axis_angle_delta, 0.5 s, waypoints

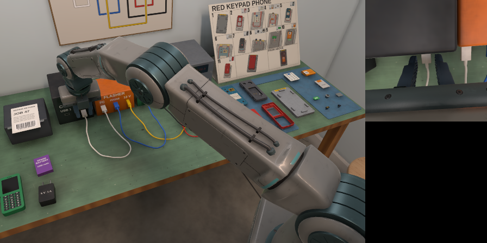R 764 -241 55, 18 -17 -97, -68 -73 0, 28. Base. Camera 217 328 718, 25 -69 -68, -92 -39 5

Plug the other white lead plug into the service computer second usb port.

position: -4.3 4.0 8.1; rotation: -0.09 0.99 0.12 0.2; gripper: 6.0
base: 0.0 0.0 0.0
